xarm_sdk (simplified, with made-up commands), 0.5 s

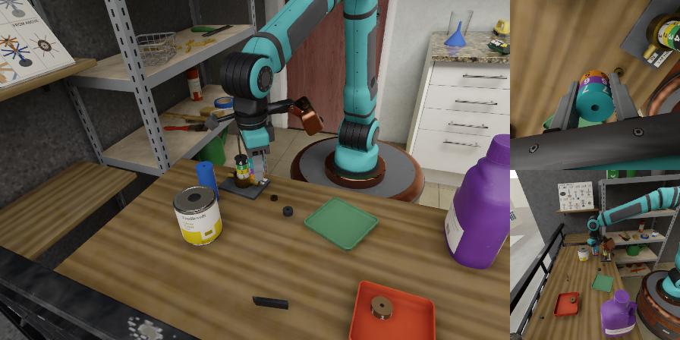R 704 -217 133, 0 0 -100, -86 -51 0, 34. Camera 1254 -1 542, -76 -31 -57, -31 95 -9
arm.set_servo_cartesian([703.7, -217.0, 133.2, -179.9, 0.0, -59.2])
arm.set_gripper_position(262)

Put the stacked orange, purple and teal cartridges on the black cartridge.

arm.set_servo_cartesian([630.2, -277.9, 214.0, -180.0, -0.2, -59.2])
arm.set_gripper_position(186)
